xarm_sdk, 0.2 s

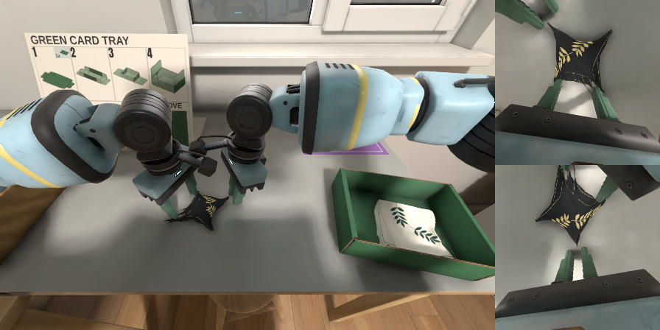R 491 26 796, -8 17 -98, 91 43 0, 16. L 476 144 793, 0 -1 -100, -89 46 0, 58. Base. Head 0 46. Camera 240 -1 1151, 70 0 -72, 0 -100 0
right.set_servo_cartesian([490.5, 26.4, 795.6, 179.9, -11.0, 115.2])
right.set_gripper_position(122)
left.set_servo_cartesian([476.2, 144.3, 793.3, -179.7, -0.5, -117.6])
left.set_gripper_position(445)
base.move(0.0, 0.0, 0.0)
head.move(-0.1, 45.8)

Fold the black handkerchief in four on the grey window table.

right.set_servo_cartesian([491.5, 26.4, 799.6, 179.9, -11.0, 115.2])
right.set_gripper_position(145)
left.set_servo_cartesian([476.0, 147.4, 777.3, -181.0, 0.1, -117.3])
left.set_gripper_position(447)
base.move(0.0, -0.1, 0.0)
